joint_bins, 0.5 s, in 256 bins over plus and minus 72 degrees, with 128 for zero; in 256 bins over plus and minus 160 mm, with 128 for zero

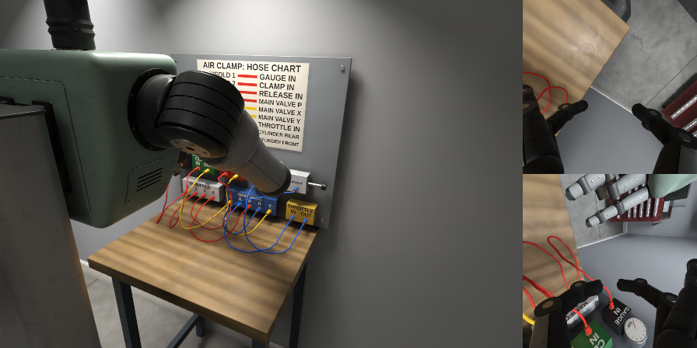R joints 52 6 -57 100 -68 -28 63, 456 227 236, 9 73 -67, -1 68 74, 18, tips 0 -18 129, 23 103 129, 0 17 130, -23 103 129. L joints 105 79 -121 141 -78 -11 91, 307 339 153, 0 0 -100, -52 86 0, 62, tips 0 41 138, 23 -103 129, 0 -39 140, -23 -103 129. Torso joints 865. Base. Camera -295 -495 604, 85 37 -37, 41 -91 3

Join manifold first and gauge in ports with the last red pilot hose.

148 151 111 155 120 138 170 115 128 114 134 128 128 128 128 142 134 128 128 128 128 128 128 128 128 128 128 125 128 128 128 128 128 128 128 128 128 128 128 128 128 128 128 128
